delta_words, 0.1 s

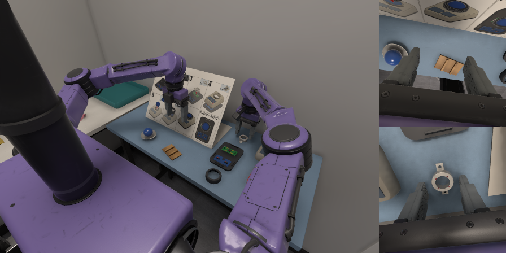R 232 512 610, 0 100 -1, -79 0 61, 52. L -63 417 623, 0 100 0, 79 0 -61, 72. Base. Camera 1348, -1 61 79, 100 2 0

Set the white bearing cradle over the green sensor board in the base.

R down 20 tipaway 0 L right 0 B500500500
